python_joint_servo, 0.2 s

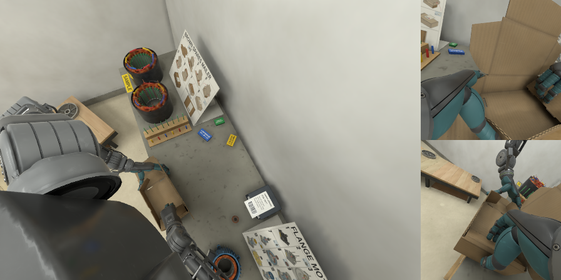R joints 17 15 -109 97 -3 -45 26, 30 119 50, 0 -4 -100, 5 100 -4, 39, tips 14 16 124, 21 68 125, 4 72 125, -12 67 122. L joints -41 56 -43 77 20 46 59, 42 305 33, -5 -75 -65, -100 5 2, 96, tips 14 32 111, 21 -124 112, 4 -123 115, -12 -119 115. Torso joints 612. Base. Head 55 69. Camera 192 46 930, 21 30 -93, 82 -57 0
right.servo_j([0.304, 0.262, -1.899, 1.686, -0.049, -0.779, 0.456])
right.gripper.move(0.039)
right.move_thumb(0.014, 0.016, 0.124)
right.move_index(0.021, 0.068, 0.125)
right.move_middle(0.004, 0.072, 0.125)
right.move_ring(-0.012, 0.067, 0.122)
left.servo_j([-0.720, 0.979, -0.745, 1.352, 0.351, 0.802, 1.031])
left.gripper.move(0.096)
left.move_thumb(0.014, 0.032, 0.111)
left.move_index(0.021, -0.124, 0.112)
left.move_middle(0.004, -0.123, 0.115)
left.move_ring(-0.012, -0.119, 0.115)
torso.move(0.612)
base.move(0.000, 0.000, 0.000)
head.move(0.959, 1.199)

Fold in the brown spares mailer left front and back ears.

right.servo_j([0.327, 0.240, -1.913, 1.674, 0.013, -0.808, 0.421])
right.gripper.move(0.023)
right.move_thumb(0.016, 0.031, 0.122)
right.move_index(0.021, 0.062, 0.124)
right.move_middle(0.004, 0.069, 0.124)
right.move_ring(-0.012, 0.066, 0.122)
left.servo_j([-0.721, 0.978, -0.744, 1.352, 0.352, 0.801, 1.029])
left.move_thumb(0.015, 0.031, 0.112)
